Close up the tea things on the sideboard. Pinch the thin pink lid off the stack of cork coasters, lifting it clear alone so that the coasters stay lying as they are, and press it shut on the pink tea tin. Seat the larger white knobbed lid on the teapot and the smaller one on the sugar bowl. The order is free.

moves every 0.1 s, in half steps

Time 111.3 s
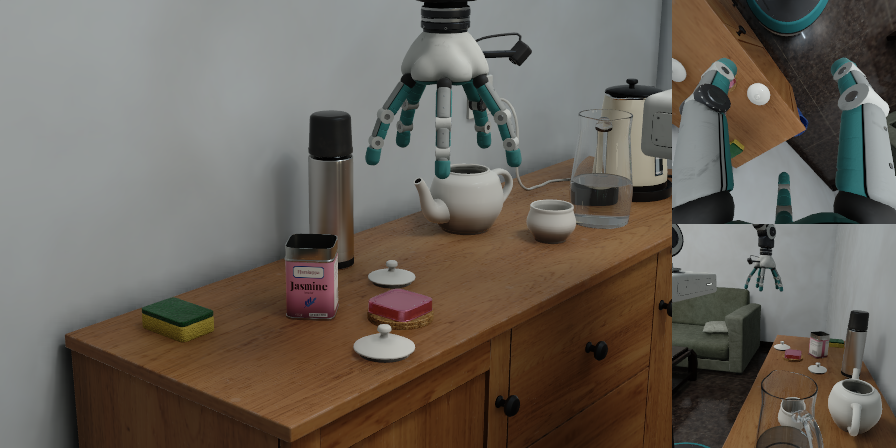C517 R535578589500600500433500425158t500410647i585472647m553573647r447573647l415472647e616457611

R502498501
R502504508t500504500i496501500m498497500r502497500l504501500
R500512516t500507500i493502500m496494500r504494500l507502500
R495526535t500510500i491503500m494492500r506492500l509503500
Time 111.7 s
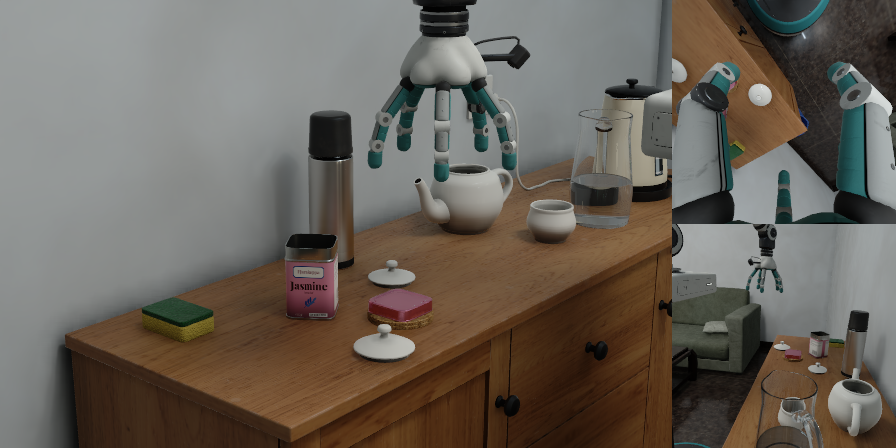C517 R534580591500600500433500425152t500416647i580474647m549568647r451568647l420474647e615457611

R492544554t500510500i491503500m494492500r506492500l509503500
R490560567t500508500i490503500m494492500r506492500l510503500
R487568574t500506500i490503500m494492500r506492500l510503500
R487570578t500505500i490504500m494491500r506491500l510504500
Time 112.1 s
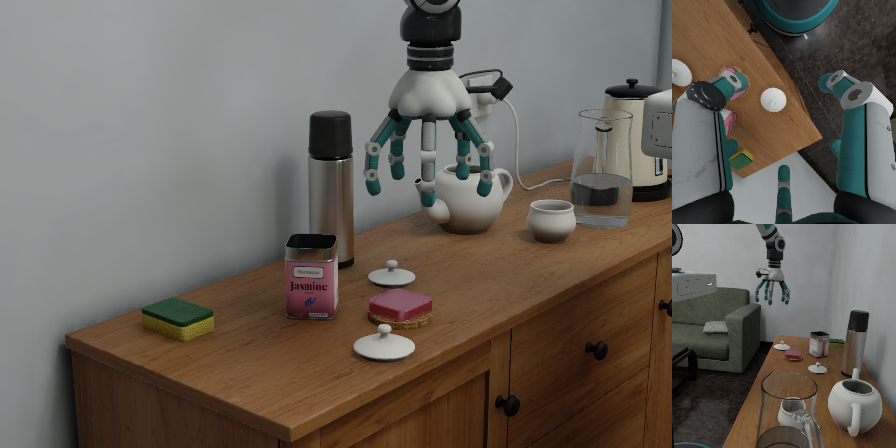C517 R531593606501600500433500425128t500426647i568478647m542558647r458558647l432478647e607461615

R487572578t500506500i496501500m498497500r502497500l503501500
R489572578t500507500i496501500m498497500r502497500l504501500
R488570576t500501500i499500500m499499500r501499500l501500500
R488570576t500503501i488504500m492490500r508490500l512504500
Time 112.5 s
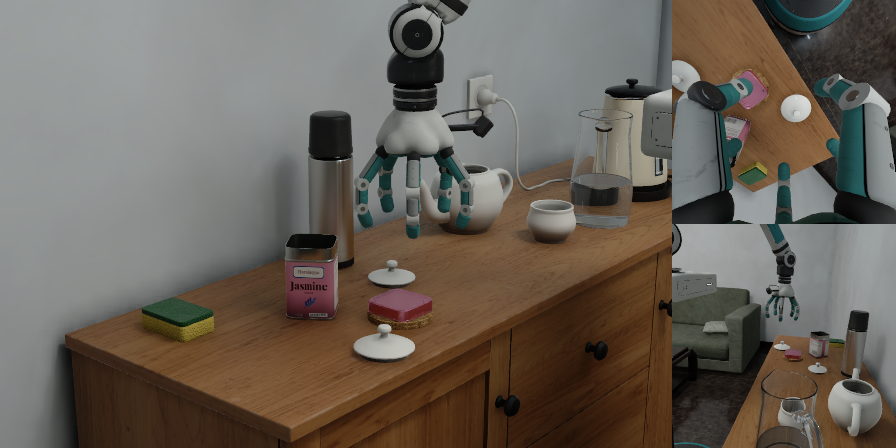C517 R528609623501600500433500425118t500432647i563479647m539554647r461554647l437479647e596469621

R488572576t500498500i500501500m500500499r500500499l500501500
R489576572t500502500i500500499m500500499r500500499l500500499
R492576567t500504500i497501500m498497500r502497500l503501500
R494572552t500504499i501500500m501500500r499500500l499500500
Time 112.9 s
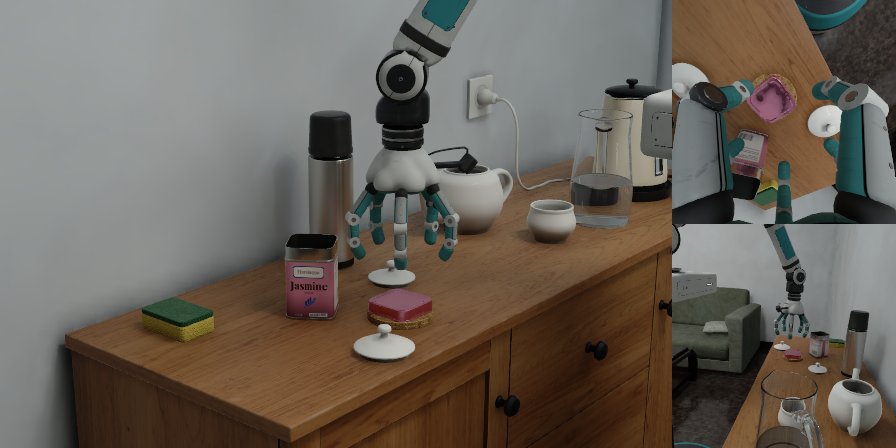C517 R525626638501600500433500425110t500435647i559481647m536550647r464550647l441481647e586480629

R497564534t500502499m501501500r499501500
R500550516
R502532506
R502516501501500502500
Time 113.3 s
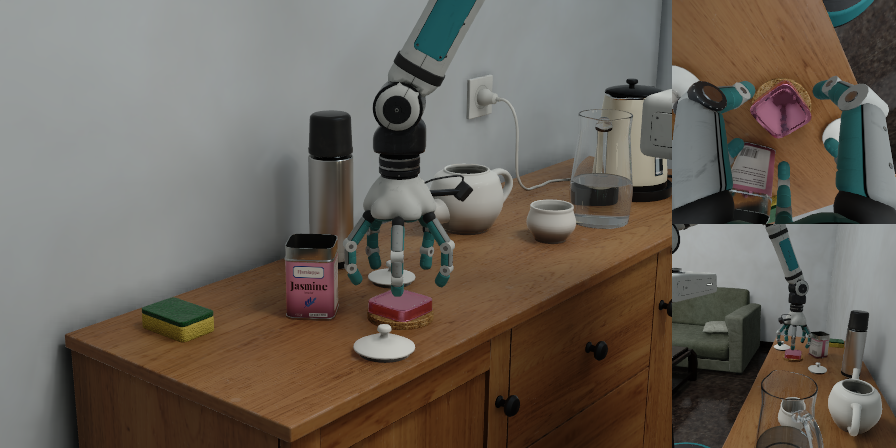C517 R524636641500600500433500425112t500436646i561480647m538552646r462552646l439481647e580488633

hold
hold
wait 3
R504496501
hold
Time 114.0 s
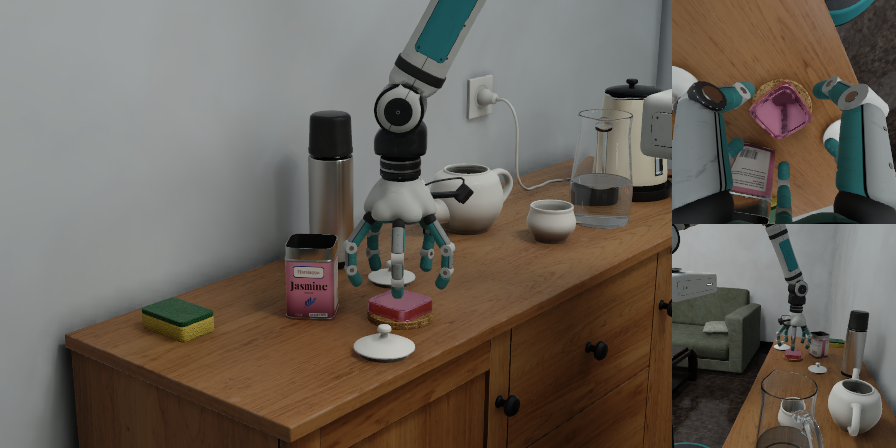C517 R525637641500600500433500425112t500436646i561480647m538552646r462552646l439480647e580488633

hold
R502498499m499500500r501500500
R502508499t500504500i497501499m497497500r503497500l503501499
R502520499t500505500i496501499m497496500r503496500l504501499
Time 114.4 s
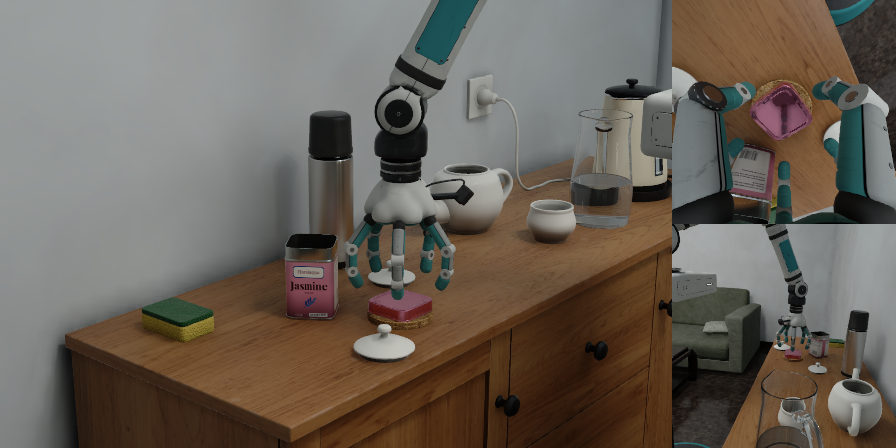C517 R525638641500600500433500425109t500438646i559481646m536551646r464551646l440481647e580489633

R502536501i495501500m497495500r503495500l504501500
R502544501t500504500i495501500m497496500r503496500l505501500
R502536501t500504500i495502500m497496500r503496500l505501500
R502520499t500505500i495502500m497496500r503496500l505501500
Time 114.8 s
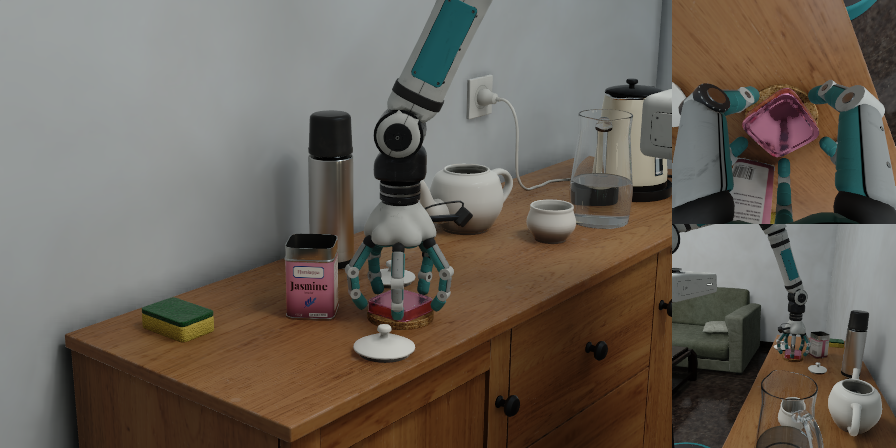C517 R525646641500600500433500425097t500443646i554483646m533546646r467546646l446482646e576495633

R502508499t500505500i495502500m497496500r503496500l505502500
Rt500505500i495501500m497496500r503496500l505502500
Rt500505500i495501500m497496500r503496500l505502500
Rt500505500i495501500m497496500r503496500l505501500
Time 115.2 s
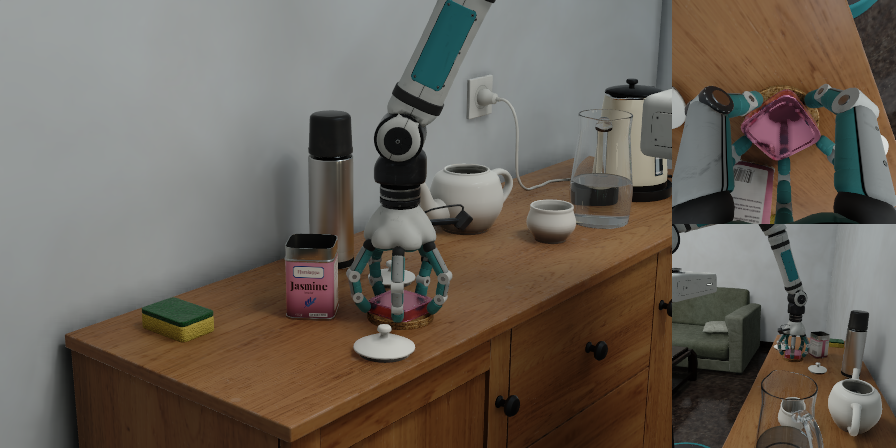C517 R525647641500600500433500425086t500449646i548484646m530541646r470542646l451484646e576496633

Rt500501500i496502500m497496500r503496500l505501500
Rt500499500i496502500m501500500r499500500l499500500
Rt500504499i495502499m497496499r503495499l505502499
Rt500512498i486504497m491488497r509487497l515505497
Rt500519495i478507493m485480493r515479493l525508493
Rt500520496i476508493m485479493r515479493l526508493
Rt500519495i476507493l525508493
Rr514479493
R502496499
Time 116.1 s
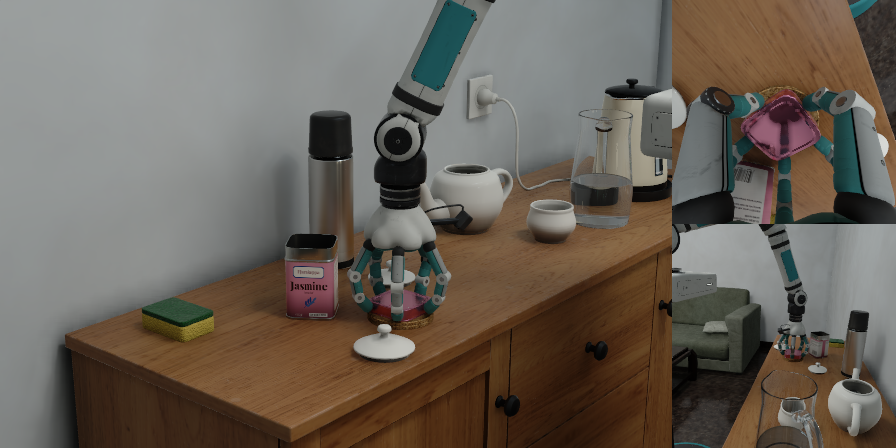C517 R525647641500600500433500425081t500450646i545486646m528539646r472540646l453485646e576496633

R502486499l525507493
R502472501500498500500
R502448501500492500500
R498426501500486500500
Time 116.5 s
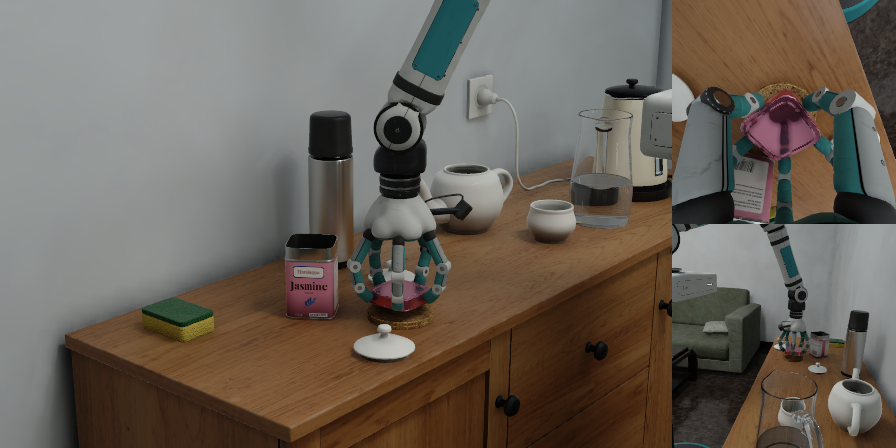C517 R525641641500600500435500424081t500450646i545486646m528539646r472540646l453485646e578492633

R488410503500478500500
R479404506500470500500
R463408510500468500500
R449416512500468500500
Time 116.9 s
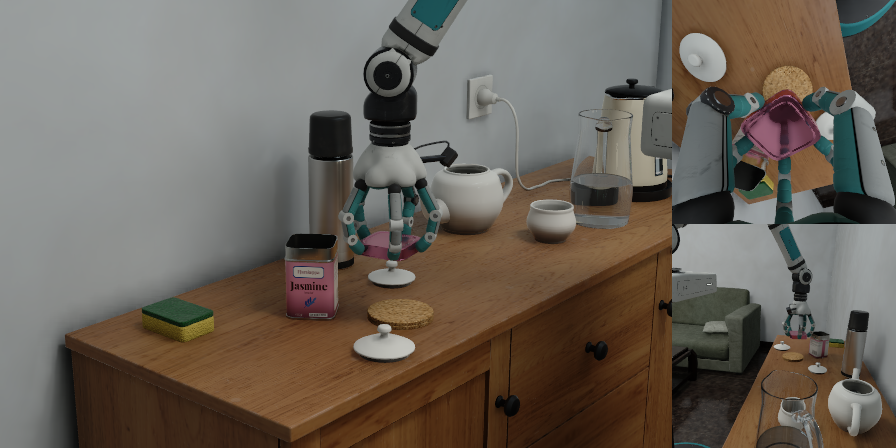C517 R519622642500600500452500412081t500450646i545486646m528539646r472540646l453485646e585481632

R434430516500468500500
R420448518500468500500
R414476520500468500500i476505493m487479493r513478493l525506493
R416500519500470500500
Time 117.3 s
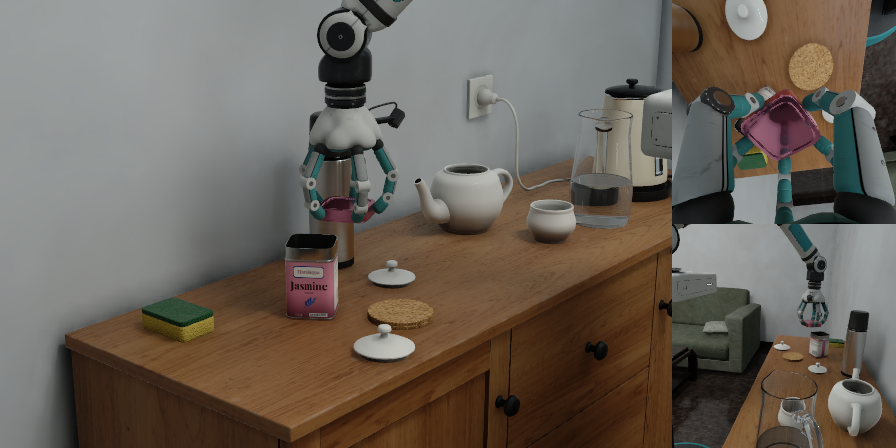C517 R502611646500600500474500403081t500450646i545485646m528539646r472540646l453485646e582485633

R437520513500476500500
R461532509501484502500
R485530504501492502500
R498520501
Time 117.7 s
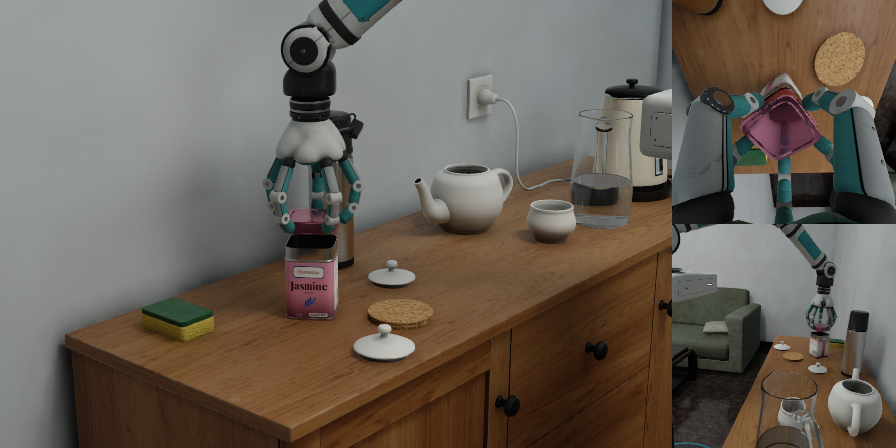C517 R492617648500600500487500401081t500450646i545485646m528539646r472539646l453485646e576496634

R502508499
hold
hold
hold
R504500499501500502500
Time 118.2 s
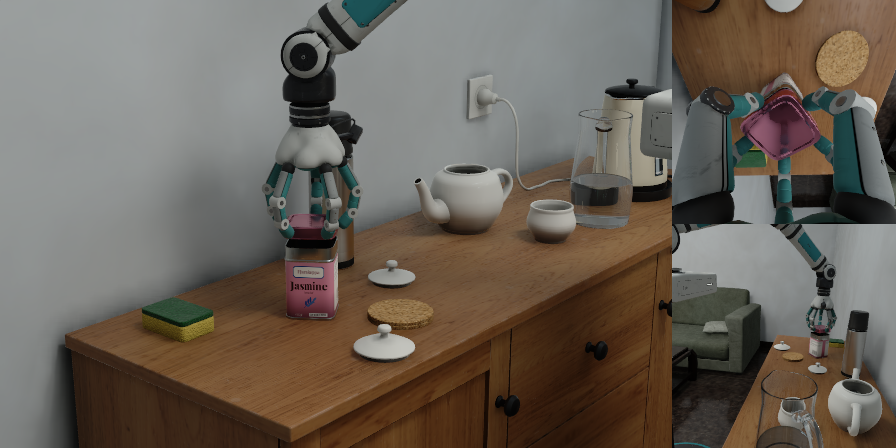C517 R492618648500600500487500401081t500450646i545485646m528539646r472539646l453485646e575497634

R506506498503500503500
R506508498505500505500
R505508496508500506500r512478493l525506493
R505506496508500506500
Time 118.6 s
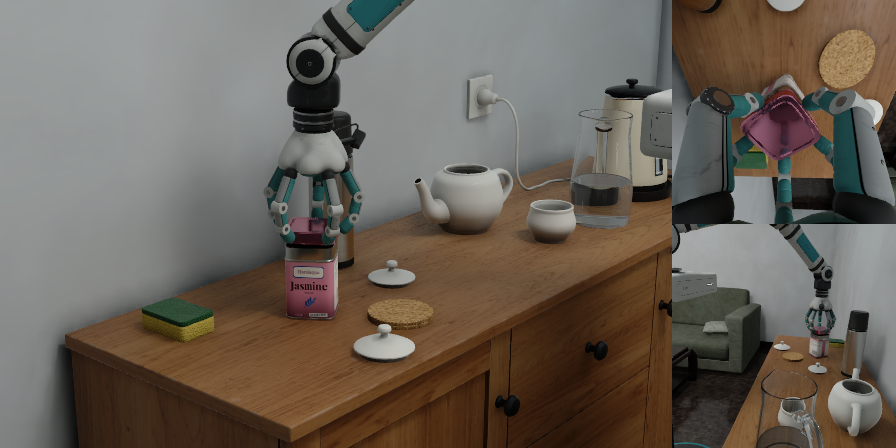C517 R492620648497600504487503401081t500450646i545485646m528539646r472539646l453485646e576496633

R504506499
R504506501502500501500
R501504504
R499502504
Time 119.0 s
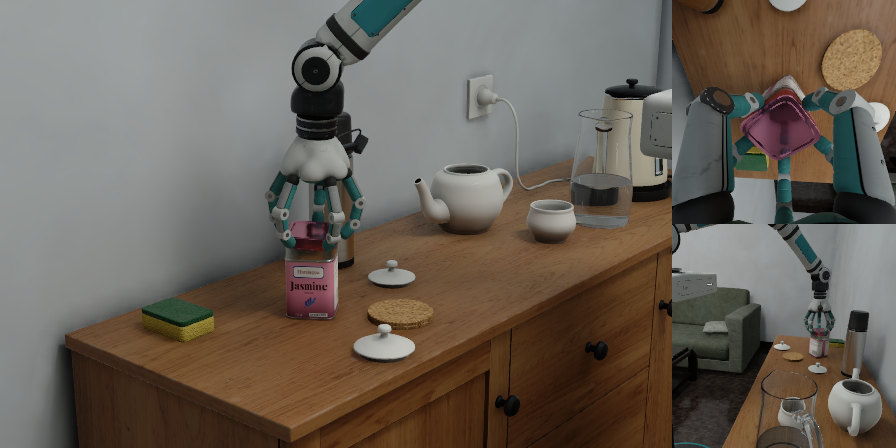C517 R492622648495600506487506401081t500450646i545485646m528539646r472539646l453485646e575496633

R499502504498500499500
R501506502495500497500
R502508501493500496500
R504508499493500496500
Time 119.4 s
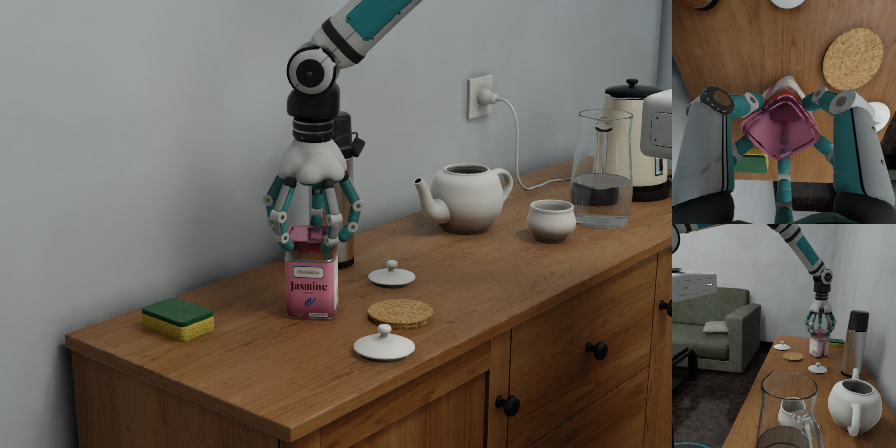C517 R492624648498600503487503401081t500450646i545485646m528539646r472539646l453485646e574499634

R504508499495500495500
R502508501i476504493m488480494r512478493
R502506501498500499500
hold
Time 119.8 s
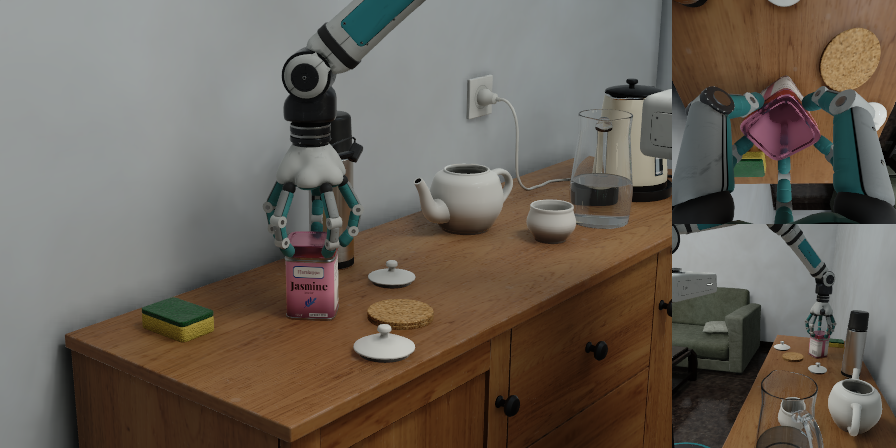C517 R492625648500600500488500401081t500450646i545485646m528539646r472539646l453485646e573502635

R504498499500500500500
hold
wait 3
R502498501r511479493l526506492
R502502501t500524494i472506491m486476492r514475491l530507490
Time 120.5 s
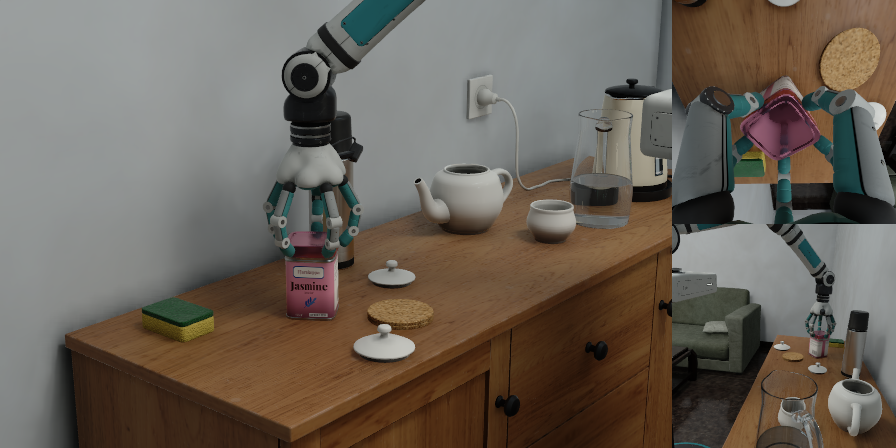C517 R492625648500600500488500401081t500450646i545485646m528539646r472539646l453485646e573502635

R502510499t500524493i470507490m485475491r515474490l531507489
R504520499
R504528499
R506532500498500501500i471510490m482475490r518475490l530510490
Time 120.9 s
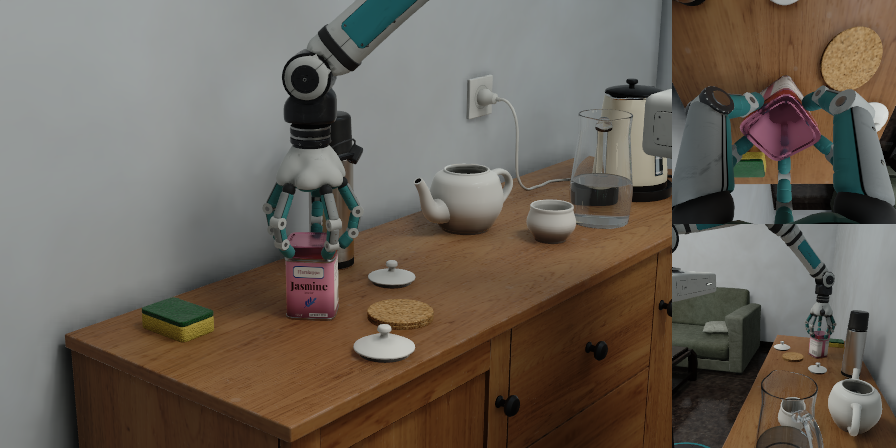C517 R492626648499600500487500401080t500450646i545485646m528538646r473539646l454485646e573503635

R506530500
hold
hold
R506520500
R504512501
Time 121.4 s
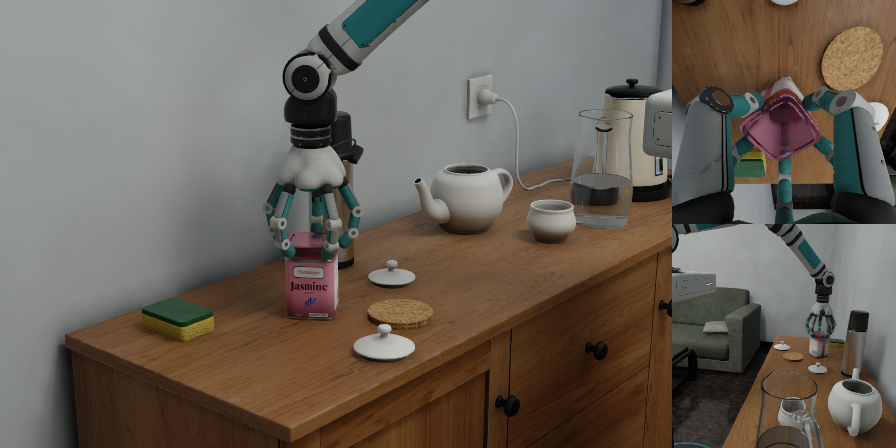C517 R492626648499600500487500401080t500450646i545485646m528539646r473539646l454485646e573503635

R504506501
R504498501500500500500
R504494499
R504490499
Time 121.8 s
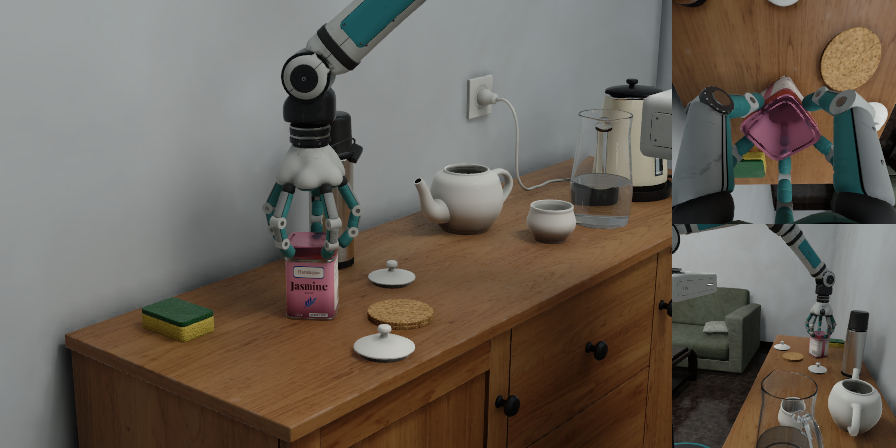C517 R492626648500600500487500401081t500450646i545485646m528539646r473539646l454485646e573502635

hold
hold
hold
hold
R502500501t500512497i485505496m491487496r509487496l516505496
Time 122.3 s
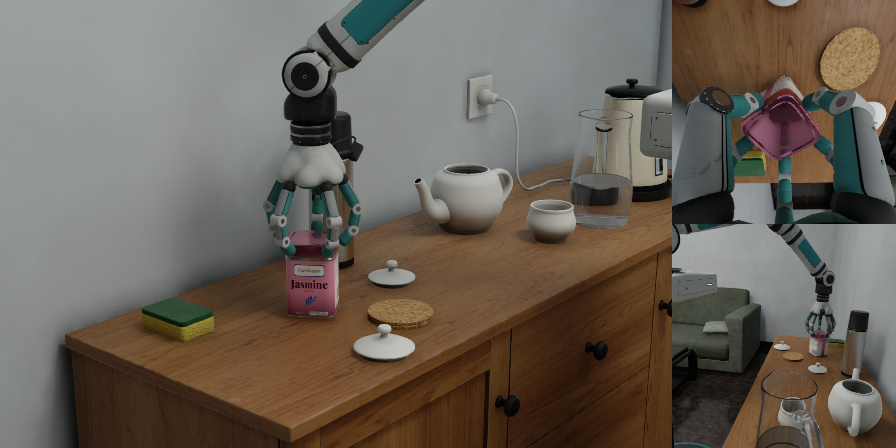C517 R492625648500600500487500401081t500450646i545485646m528539646r473539646l454485646e574501635

R502504501t500500499i499500500m500500501r500500501l501500500
Rt500499500i501500500m500501500r500501500l499500500
R502496499
R502492499t500500501m500500499r500500499
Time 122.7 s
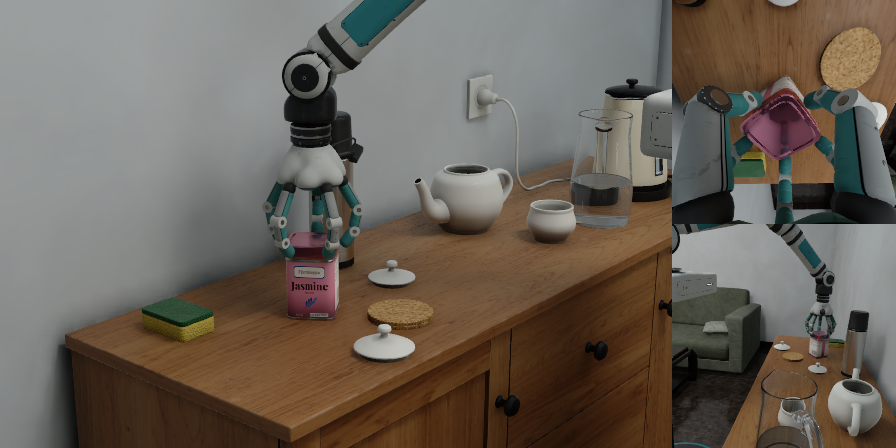C517 R492626648500600500487500401085t500448646i547485646m529541646r472541646l452485646e573502635

R502486499t500499500i501500500r499500500l499500500
R504474499t500496500i504498500m503503500r497503500l496498500
R504466501t500495500i507497500m505505500r495505500l494497500
R504476501t500497500i506498500r496504500l496498500
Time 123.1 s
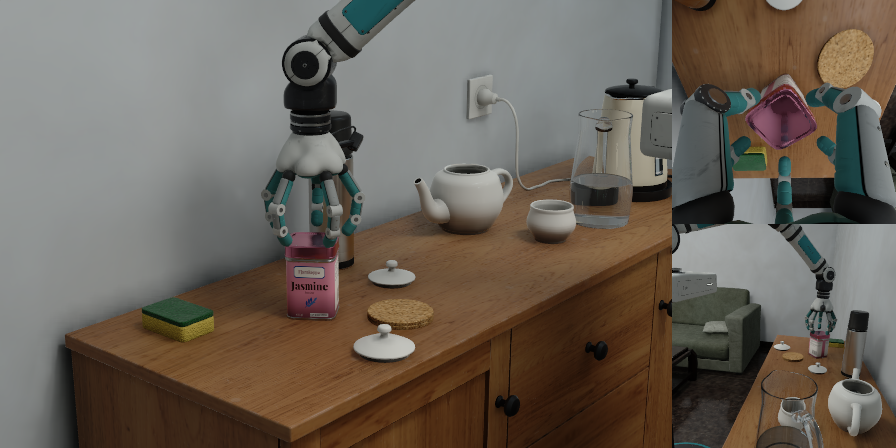C517 R492620648499600500487500401094t500444646i552483646m532544646r469544646l448483646e575499635

Ri503499500m502503500
hold
hold
R504488499t500502501i498501501m499498501r501498501l502500501
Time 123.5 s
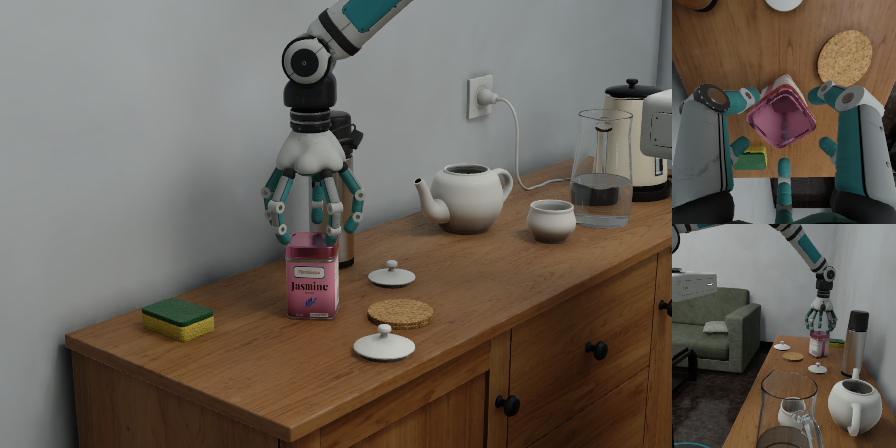C517 R492620648500600500487500401096t500443646i553483646m533546646r467546646l447483646e575498635

R507476494t500505501i495502501m497495501r503496501l505502501
R518468476t500508500i492503500m495493500r505493500l508503500
R531466456t500510500i490503500m494491500r506491500l510503500
R544480436t500511500i489503500m493491500r507491500l511503500
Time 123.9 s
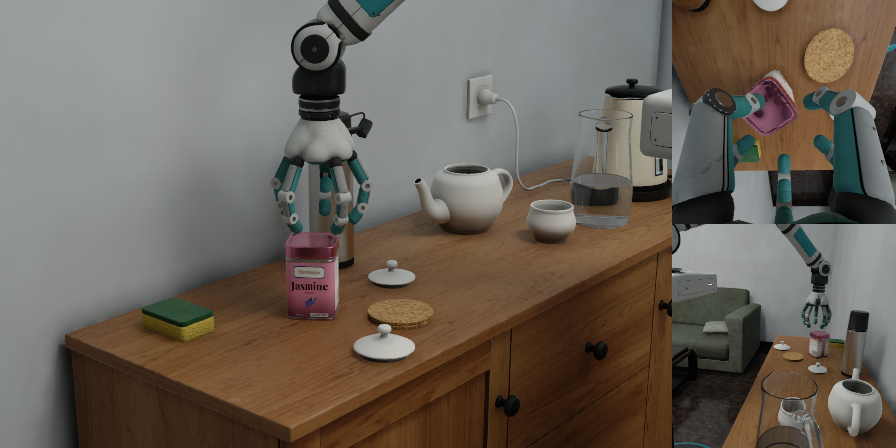C517 R497614642499600500487500401077t500453647i545485647m528538647r473538647l456486647e578492632

R552500425t500511500i489504500m493491500r507490500l511504500
R553518423t500511500i489504500m493491500r507490500l511504500
R552530425t500511500i489504500m493490500r507490500l511504500
R552538427t500504499i495501499m497496499r503496499l505501499
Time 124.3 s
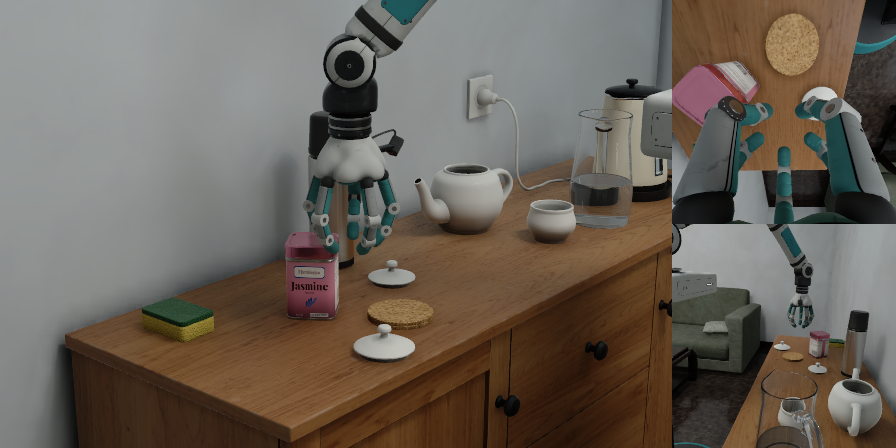C517 R508619625500600501487501401050t500467647i532490647m519527647r481527647l468490647e581485624

R550542428t500511496i486504494m491488494r508488494l514504494
R546544433t500503500i498501500m499498500r501498500l502501500
R540548443498500499500t500502499i496501499m498497499r502497499l504501499
R530548460t500508496i488504495m493490495r507490495l512504495
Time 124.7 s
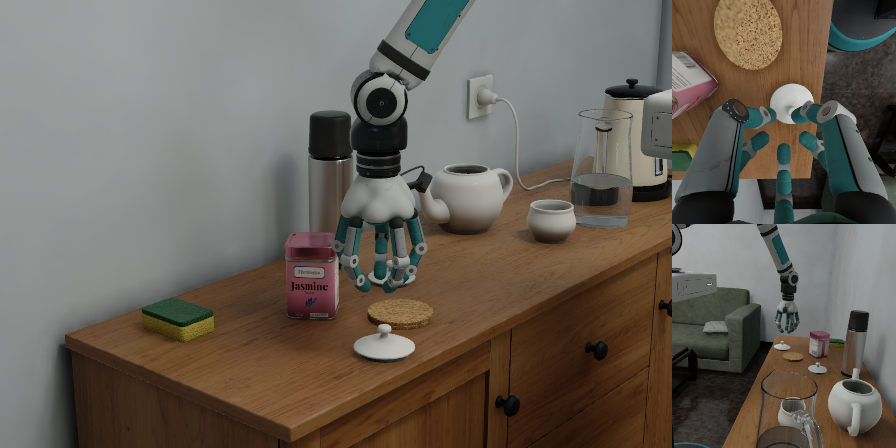C517 R516630612500600500487500401038t500472645i526492645m516522645r484521645l475492645e581487617

R520544474t500498501i502499501m501502501r499502501l498499501
R509532487t500503500i496501499m498497499r503497499l504501499
R505520496t500494503i508498504m505507504r495507504l492497504
Rt500497502
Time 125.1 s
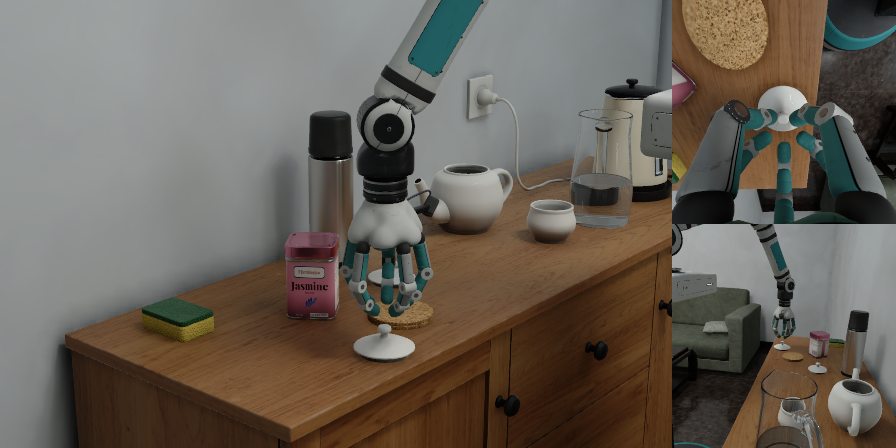C517 R518636609500600500487500401036t500472646i524492645m515521645r485521645l476492645e578491615

R504500501
Ri502499501
R502498499
Rt500502499i499500500m500499500r501499500l501501500
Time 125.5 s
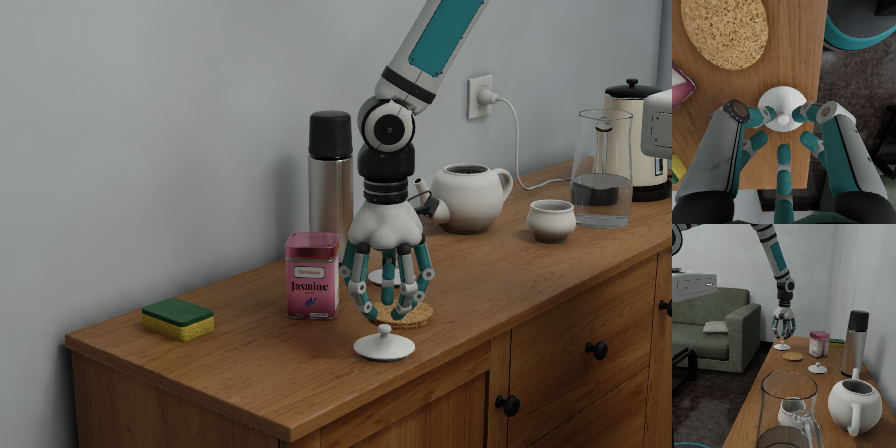C517 R518636609500600499487500401042t500470647i528491646m517524646r483524646l473491646e578491615

R502506499t500506499i496501500m498497500r502496500l504502500
R502516501t500505500
R502526499t500504500i496501500m497497500r503496500l504501500
R502532499t500504500i495502500m497497500r503497500l505501500
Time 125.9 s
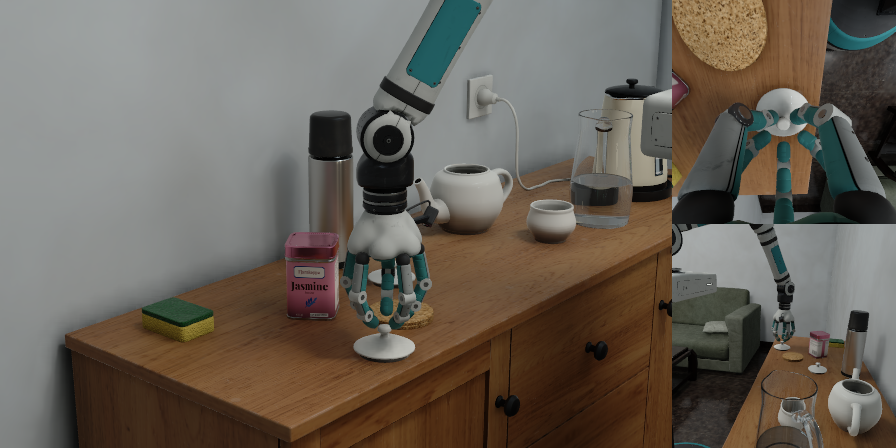C517 R518641609501600499487500401033t500476646i524492647m515521646r485520646l477492647e576494615

R502528499t500504500m497497500r503497500
R502516499t500504500i495502500m498496500r503496500l505502500
R502506501t500504500i495501500m498496500r503496500l505502500
Rt500504500i495501500m498496500r503496500l505502500
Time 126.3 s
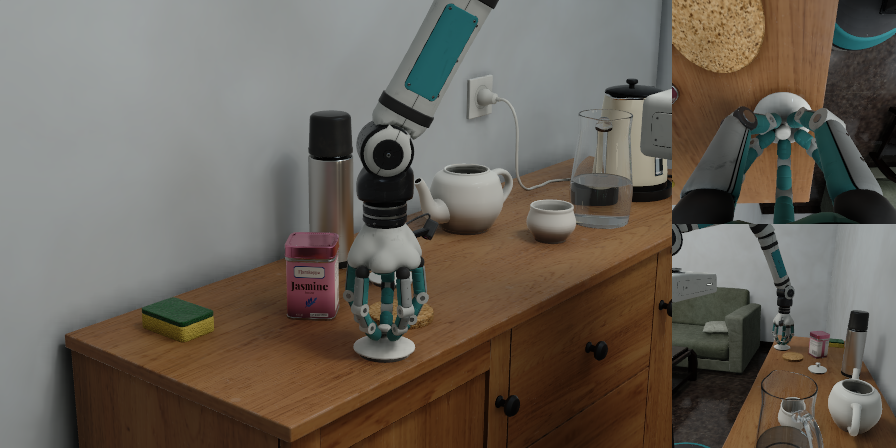C517 R518645609500600500487500401023t500481646i518494647m512517646r489515647l482494647e575497614

Rt500504500i495502500m497496500r503496500l505502500
Rt500504500i495502500m497496500r503496500l505502500
Rt500505500i499500500m497496500r503496500l501500500
Rt500501499i497501498m499499499r501498498l503501498
Rt500504497i491503495m496494496r505493495l509503495
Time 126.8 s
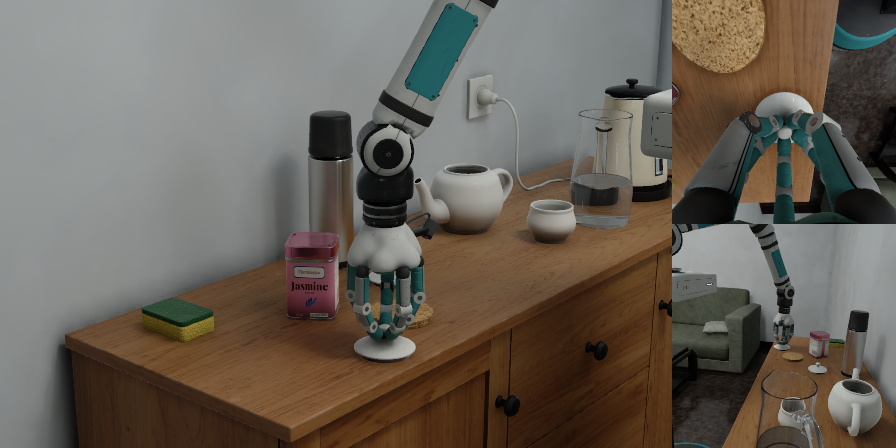C517 R518644609500600499487500401016t500484647i516495648m510514647r491513648l484495648e575497614

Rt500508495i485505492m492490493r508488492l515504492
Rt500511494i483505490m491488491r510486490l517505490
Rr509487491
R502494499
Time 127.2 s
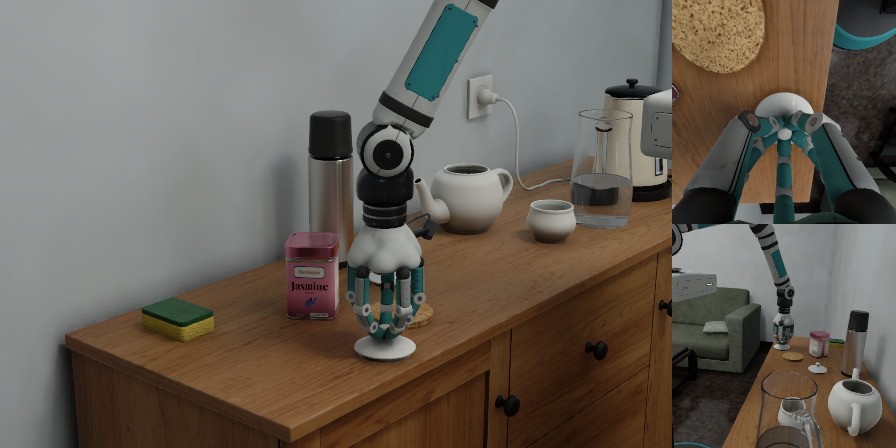C517 R518645609500600500487500401014t500485646i514495647m509513646r491512646l486495647e575497614

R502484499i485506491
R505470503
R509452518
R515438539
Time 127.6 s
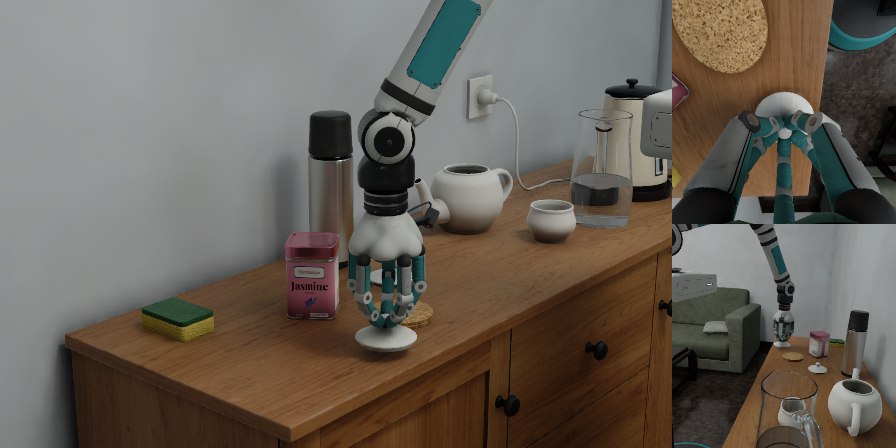C517 R518639611500600500487500401014t500485646i514495647m508513646r491512646l486495647e577492615

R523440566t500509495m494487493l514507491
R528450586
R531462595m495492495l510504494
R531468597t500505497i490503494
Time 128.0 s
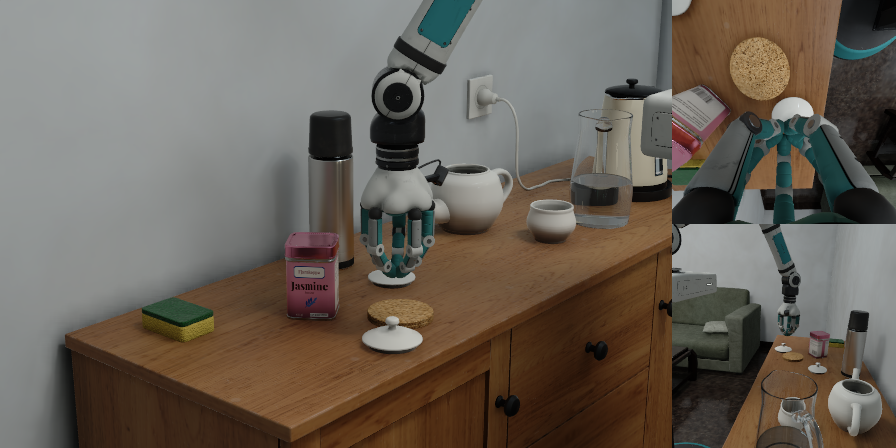C517 R523628628500600499487499401004t500490644i509497644m506508643r494508644l491497644e583483625

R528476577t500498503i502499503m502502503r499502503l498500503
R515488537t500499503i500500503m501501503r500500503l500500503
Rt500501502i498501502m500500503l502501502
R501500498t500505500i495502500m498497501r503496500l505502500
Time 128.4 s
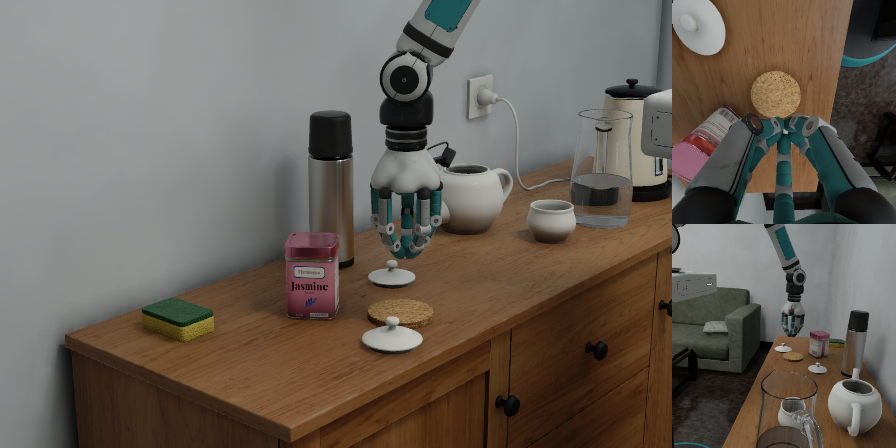C517 R526625638500600499487499401009t500488647i511496648m508510647r493510647l489496648e586480630

R502498501500500500500t500506499i492503501m497495499r504494500l508503501
R502496499t500499499i497501501m500500499r499501499l502501501
R501498489t500495499i506498498m503503499r497504498l494498498
R497500474t500490500i512496498m505506499r494507498l488496498
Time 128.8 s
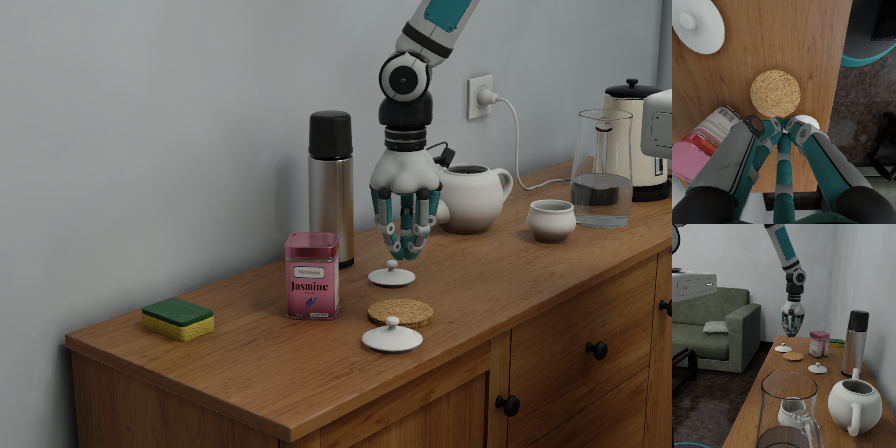C517 R526625637500600499487499401010t500487647i510497650m508511647r493511648l490497650e586480630

R491504453t500490499i513496497m506508499r493508499l488496497
R486510435t500489500i512496499m507510500r493509500l488496499
R483520426t500491499i510497499m506509500r494509500l490497499
R484528430501500502500
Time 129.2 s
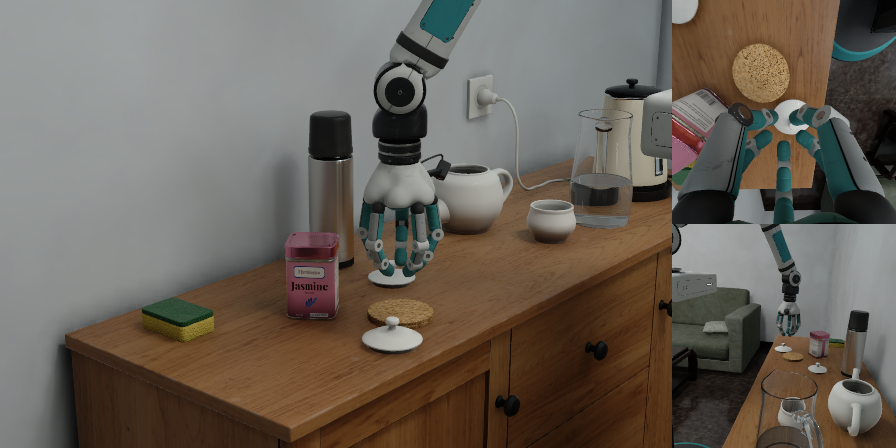C517 R523628624500600499487500401035t500474647i524492647m515520646r485520646l476492647e583483623

R490536449
R494536471i502499500
R498526486500500500500
R501514496
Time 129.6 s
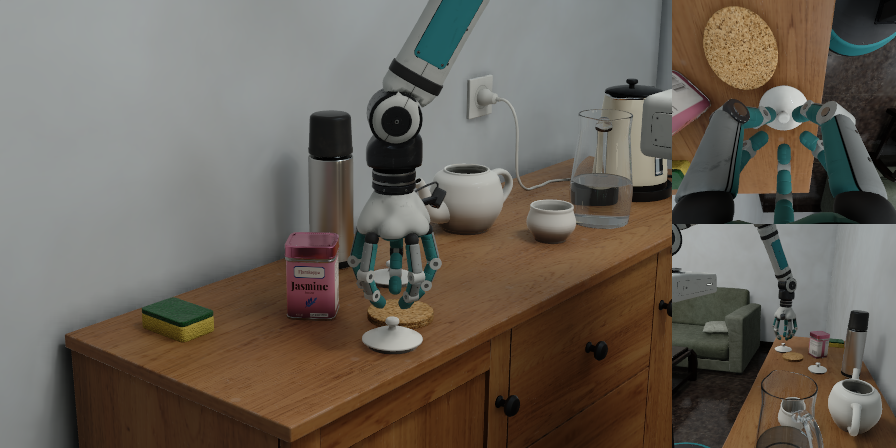C517 R521635616500600500487500401042t500471646i528491647m517523647r483524647l472491647e579489619

R504506499
hold
R502498501
hold
